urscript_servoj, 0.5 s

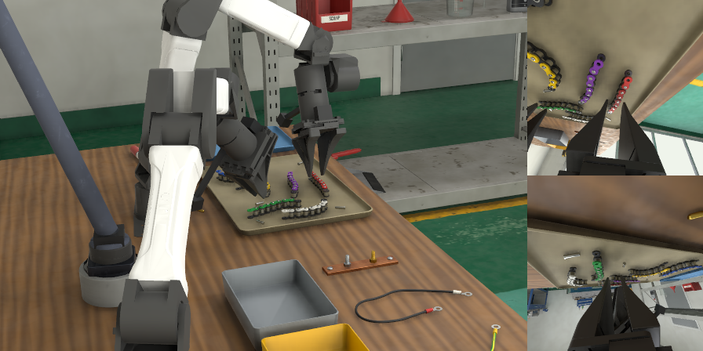R joints 76 52 55 34 115 26, 252 267 841, 54 45 -71, -66 75 -2, 18. L joints -16 15 105 63 66 -94, 376 362 840, 6 -40 -91, 98 21 -2, 24. Camera 98 -1217 1422, 10 93 -35, 99 -12 -3
servoj([1.3326, 0.9110, 0.9632, 0.5968, 1.9992, 0.4598]) # right
rq_move(194) # right
servoj([-0.2830, 0.2656, 1.8381, 1.0926, 1.1547, -1.6493]) # left
rq_move(174) # left

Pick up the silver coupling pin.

servoj([1.3145, 0.9001, 1.0317, 0.4701, 1.9283, 0.4294]) # right
servoj([-0.3032, 0.2926, 1.8733, 1.0222, 1.1235, -1.6674]) # left
